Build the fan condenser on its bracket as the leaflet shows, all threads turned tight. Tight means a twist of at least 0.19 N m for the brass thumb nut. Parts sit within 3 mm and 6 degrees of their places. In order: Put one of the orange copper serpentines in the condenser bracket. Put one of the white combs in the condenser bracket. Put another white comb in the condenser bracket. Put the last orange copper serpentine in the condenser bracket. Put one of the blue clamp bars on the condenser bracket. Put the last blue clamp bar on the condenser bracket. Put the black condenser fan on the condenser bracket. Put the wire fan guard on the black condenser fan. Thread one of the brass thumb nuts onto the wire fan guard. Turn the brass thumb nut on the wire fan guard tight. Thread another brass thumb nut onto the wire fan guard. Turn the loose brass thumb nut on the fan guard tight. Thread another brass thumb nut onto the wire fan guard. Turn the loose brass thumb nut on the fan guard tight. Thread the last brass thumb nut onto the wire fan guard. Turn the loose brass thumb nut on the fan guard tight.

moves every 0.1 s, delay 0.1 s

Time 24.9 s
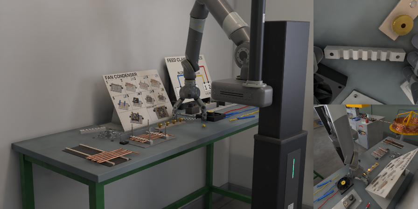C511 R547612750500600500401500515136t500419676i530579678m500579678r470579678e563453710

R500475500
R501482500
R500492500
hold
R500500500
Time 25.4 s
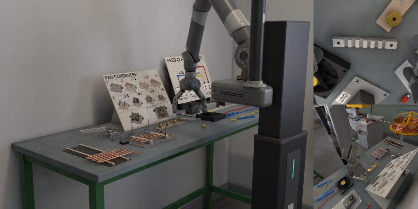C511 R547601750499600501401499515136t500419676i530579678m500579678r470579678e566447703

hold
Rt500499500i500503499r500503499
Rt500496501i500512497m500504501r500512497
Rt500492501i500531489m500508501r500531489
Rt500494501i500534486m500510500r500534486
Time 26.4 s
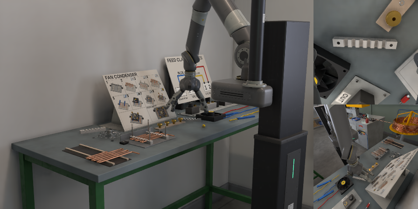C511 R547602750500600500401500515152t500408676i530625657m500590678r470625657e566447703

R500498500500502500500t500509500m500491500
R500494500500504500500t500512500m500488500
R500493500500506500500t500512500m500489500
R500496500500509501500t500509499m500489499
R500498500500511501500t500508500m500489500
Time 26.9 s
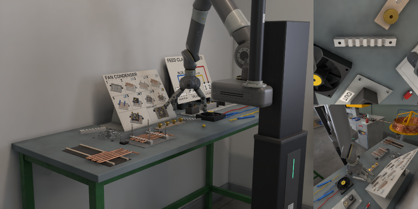C511 R547599750499600500403499523135t500419676i530625657m500578678r470624657e566446701

R500499501500512500500t500507500m500489500
R500500500500513500500t500507500m500488500
R500501500500513501500t500507500m500488500
R500501500500513501500t500507500m500488500
R500501500500513500500t500508500m500488500
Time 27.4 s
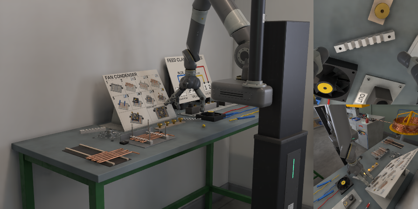C511 R547599750498600501411498546107t500429676i530625657m500560678r470624657e565446700

R500501500500512500500t500508500m500488500
R499501500501512500500t500509499m500488495
R501501500501513500500t500509499m500488489
R500501499500513501500t500510499m500487483
R500502500500512501500t500510500m500489487
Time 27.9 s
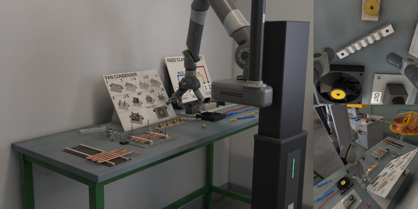C511 R547600750498600502425497567076t500440676i530625657m500541671r470624657e563447699

R500502500501512500500t500510500m500489492
R500502499501513500500t500512492m500490497
R500501499500513500500t500512488m500494499
R501501500500513500500t500512485m500495500
R500502500501512501500t500512488e493502495
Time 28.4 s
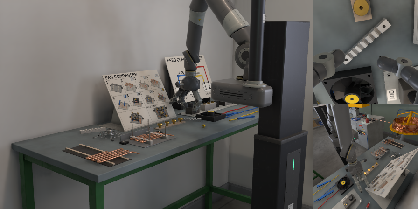C511 R547601750498600503442497582047t500456670i530625657m500527660r470624657e560447698

R500502500501512501500t500510492
R499501500500513500500t500507497
R500501500500513500500t500505500
R500502500501512500500t500505501
R500502500501512500500
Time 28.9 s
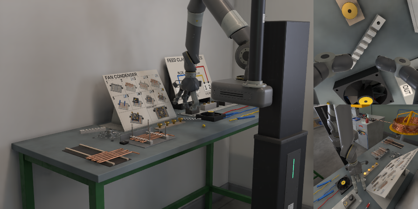C511 R547602750498600504467495594030t500470658i530625657m500524660r470624657e557449695

R499502499501513500500
R500502500501513500500
R500502500500512500500
R500502500500512500500
R500503500501513500500
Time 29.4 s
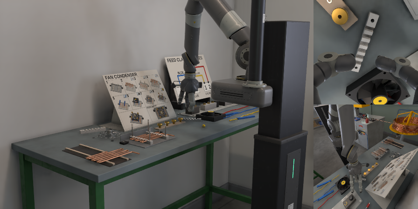C511 R547603750500600506491494599027t500473658i530625657m500524660r470624657e553450693

R500503500501513500500
R500503500501512500500
R500505500500510500500
R500507500500507500500
R500505500500504500500
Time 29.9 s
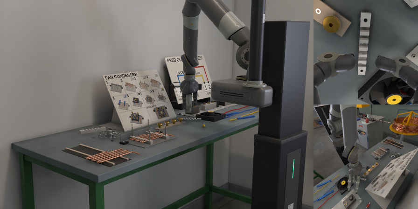C511 R547605750501600506513493599027t500473658i530625657m500524660r470624657e549453692

hold
hold
R501508499
R502515498501499500500
R502515499
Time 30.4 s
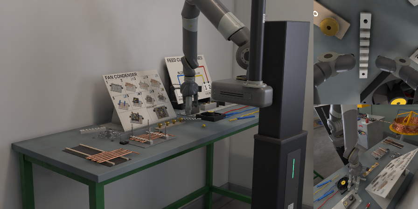C511 R547608749501600506516493599027t500473658i530625657m500524660r470624657e547454693

R500512499
R500509500
R500508500
hold
R500501500
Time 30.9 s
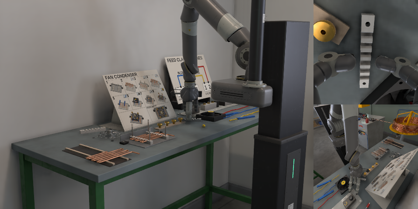C511 R547614749501600507515493599027t500473658i530625657m500524660r470624657e546458698

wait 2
Rt500504500m500495500
hold
Rm500495500
Rt500504500m500495500
Rm500495500
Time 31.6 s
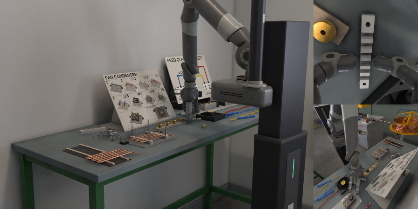C511 R547615749501600507515493599020t500476658i530625657m500520660r470624657e547458699

Rt500504500m500495500
Rt500504500m500495500
Rt500504500m500495500
Rt500505500m500495500
Rt500500499m500499499
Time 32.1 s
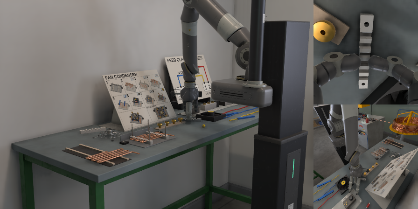C511 R547614749501600507515493599008t500481659i530625657m500513661r470624657e547458699

Rt500502498i500498501m500495497r500498502
Rt500504496i500495505m500492494r500495505
Rt500506496i500492506m500490494r500493506
Ri500492506r500492506
Ri500492506m500489495r500492506
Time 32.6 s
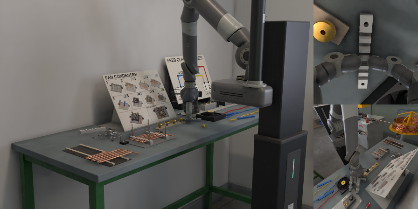C511 R547615749501600507515493599008t500481658i530619662m500513660r470619662e547458699

Ri500492506r500492506
Ri500492505m500489494r500492505
Ri500492505r500492505
Ri500492505r500492505
Ri500492505r500492505
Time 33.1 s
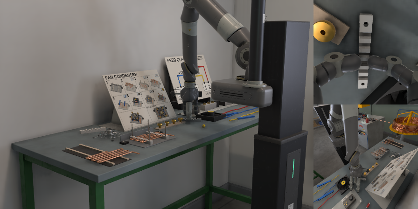C511 R547614749501600507515493599008t500481658i530607670m500513661r470607670e547458699

Ri500492505r500492505
Ri500493504r500493503
R500496500
R500489500
R500479499r500497501
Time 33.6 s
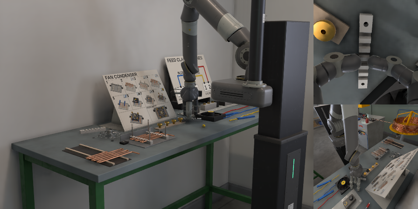C511 R547613749501600507515492599008t500481658i530598676m500513661r470597675e547457698

R500469499
R495465492500502500500
R487468478499505500500
R479477464499507499500
R473487455500509499500
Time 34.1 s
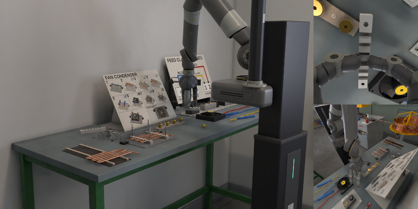C511 R543597743500600507520493598008t500481658i530597676m500513661r470595676e551448683

R471494450500510499500e493497452
R471496448499511500500e493500453
R470496449499511500500e497501454
R471496449499510500500e500502456
R471496449499510500500
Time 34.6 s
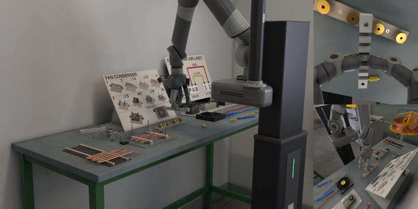C511 R527593715502600507540493592008t500481658i530597676m500513661r470595676e548446657

R471496449499511500500
R471496449499511500500
R470495449499510500500
R472496452499510500500
R475496456499509500500
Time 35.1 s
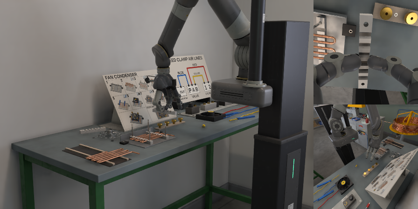C511 R510590687504600505558494581008t500481658i530597676m500513661r470594676e551449633

R479497464499507501500
R485498475500505501500
R491499486500503500500
R497499494499501500500
hold
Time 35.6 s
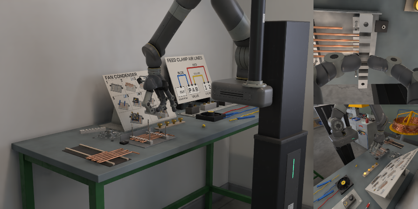C511 R501589672504600505566493575008t500481658i530597676m500513661r470594676e553453621

hold
hold
R501504494
R503509489
R504510488
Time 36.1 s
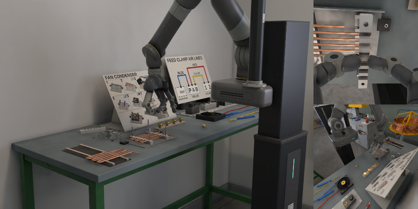C511 R502591670504600504566494575008t500481658i530597676m500513661r470594676e553452621

R503509491
R501507495
R500505499
R500504500
R501505500
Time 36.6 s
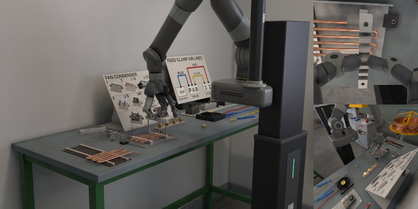C511 R503595667504600504566494575008t500481658i530597676m500513661r470594676e552454619

R501506500
R500508500
R500513501
R500517500e489511499
R500519500e488511498
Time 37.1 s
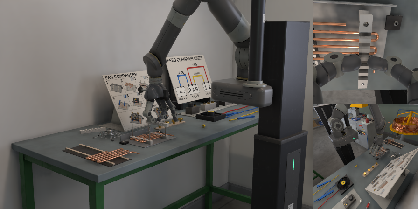C511 R503599667504600504566494575008t500481658i530597676m500513661r470594676e549457619

R500518500e488510500
R500514500e491508501
R501510500e494506501
R501507501e495504501
R500506500
